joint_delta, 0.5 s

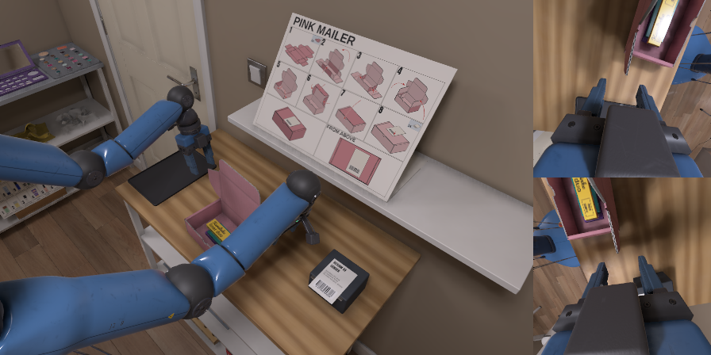R joints -4 40 65 16 -103 -82, 655 -121 1014, -1 26 -97, 100 -1 -1, 56. L joints 8 38 68 15 -107 -87, 646 239 1015, 1 -26 -97, -99 -12 2, 56. Torso joints 779. Base. Camera 223 -558 1808, 47 54 -70, 75 -66 0

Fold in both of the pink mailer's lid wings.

R454505491497518558474 L454496506499515567474 B500500500
